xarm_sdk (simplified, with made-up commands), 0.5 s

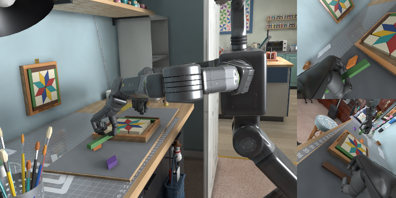R 475 -108 915, 1 0 -100, 3 100 0, 14, tips 17 27 107, 17 67 108, 6 44 74, -10 40 66, -21 39 60. L 496 306 941, -2 1 -100, -99 17 2, 6, tips 18 -32 106, 19 -62 108, 6 -45 63, -10 -42 56, -22 -42 51. Base. Camera 56 1191 1302, 28 -93 -22, -96 -28 -4
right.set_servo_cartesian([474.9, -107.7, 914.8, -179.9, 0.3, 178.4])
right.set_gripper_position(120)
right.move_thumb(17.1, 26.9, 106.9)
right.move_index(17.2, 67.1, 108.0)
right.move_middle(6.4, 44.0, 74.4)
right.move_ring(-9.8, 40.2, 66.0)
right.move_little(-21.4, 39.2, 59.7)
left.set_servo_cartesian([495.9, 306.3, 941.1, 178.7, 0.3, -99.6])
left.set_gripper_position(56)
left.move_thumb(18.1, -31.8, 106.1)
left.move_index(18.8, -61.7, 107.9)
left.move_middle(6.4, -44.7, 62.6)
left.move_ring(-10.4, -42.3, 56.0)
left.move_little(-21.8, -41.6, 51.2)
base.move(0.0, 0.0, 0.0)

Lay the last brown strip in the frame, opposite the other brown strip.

right.set_servo_cartesian([475.2, -107.6, 914.9, -179.9, 0.3, 178.4])
right.set_gripper_position(119)
right.move_thumb(17.2, 26.8, 106.9)
right.move_index(16.9, 67.2, 108.0)
right.move_middle(6.6, 43.7, 74.0)
right.move_little(-21.1, 39.2, 59.8)
left.set_servo_cartesian([496.2, 232.9, 941.0, 179.0, -0.9, -145.1])
left.set_gripper_position(0)
left.move_thumb(18.6, -40.3, 101.6)
left.move_index(20.1, -51.8, 102.9)
left.move_ring(-10.6, -42.6, 55.6)
left.move_little(-21.2, -41.2, 51.6)
base.move(0.1, -0.1, 0.0)
